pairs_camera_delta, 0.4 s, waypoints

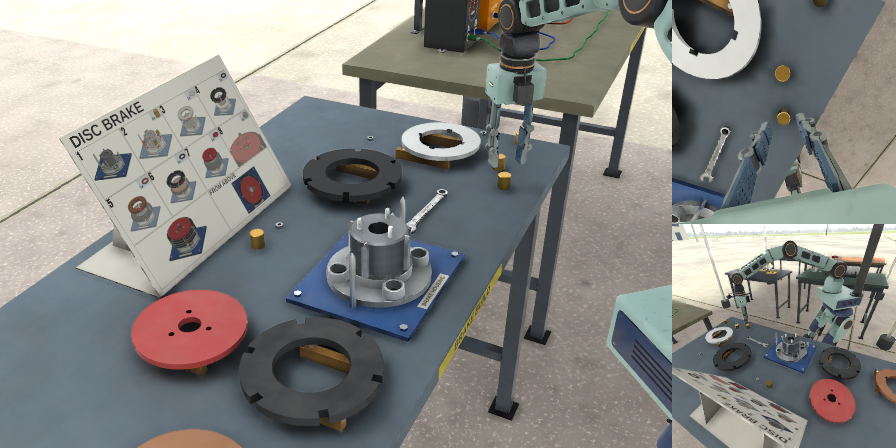R 343 -141 1477, 3 84 53, 98 -13 15, 45. Base. Camera 758, -3 -84 -53

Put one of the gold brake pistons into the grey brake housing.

position x=+0 y=+29 z=+19 rotation rx=+0.1 ry=+0.2 rz=+0.2
